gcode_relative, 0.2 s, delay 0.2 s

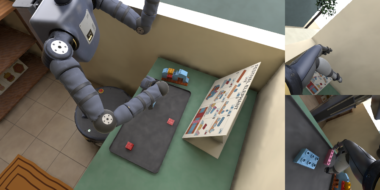R 423 -93 820, 17 44 -88, -93 37 0, 51, tips 15 2 124, 15 91 125, 6 43 74, -10 40 66, -21 39 59. L 600 9 1360, 30 -95 -1, -95 -30 5, 96, tips 15 12 123, 21 -106 124, 4 -106 125, -13 -107 122, -28 -104 102. Camera 520 -726 1785, -12 51 -85, 99 14 -5

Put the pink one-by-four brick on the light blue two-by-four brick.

T1 G91 G1 X4.8 Y-2.0 Z-0.9
